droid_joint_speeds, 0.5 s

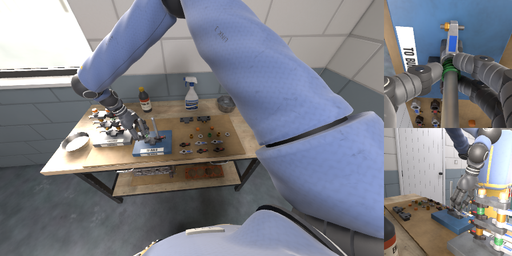R joints 117 -9 -125 94 -69 31 -166, 672 116 104, -6 -33 -94, 99 -17 -1, 11, tips 0 -17 175, 15 15 176, -15 18 178. Torso joints 698. Base. Head -15 45. Camera 135 -22 656, 67 -18 -72, -26 -97 0

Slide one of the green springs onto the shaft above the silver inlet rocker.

[0.00, 0.00, 0.00, 0.00, 0.00, 0.00, 0.00, 0.87, 0.000, -0.027, 0.008, 0.000, 0.020, 0.004, 0.000, 0.026, 0.008, 0.000, 0.000, 0.000, 0.000, 0.00, 0.00]
